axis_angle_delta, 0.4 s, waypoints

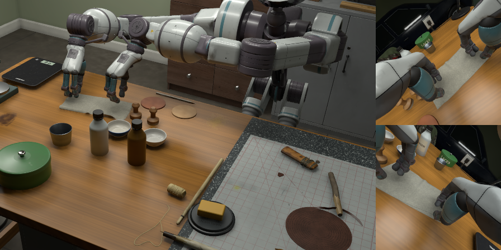R 630 -619 941, 4 1 -100, 98 19 4, 15, tips 22 43 152, 30 77 154, 6 81 154. L 613 -446 963, 4 0 -100, -99 13 -4, 24, tips 21 -36 153, 30 -80 155, 6 -80 155. Camera 1947 360 1840, -78 -31 -54, -40 91 6

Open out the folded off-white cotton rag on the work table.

right position: -0.1 0.0 0.0; gripper: 2.4; thumb: -0.1 -0.7 0.1; index: 0.0 0.3 0.2; middle: 0.0 0.0 0.1
left position: 0.0 0.0 0.0; gripper: 2.4; thumb: 0.0 0.0 -0.1; index: 0.0 0.0 0.0; middle: 0.0 0.0 0.0
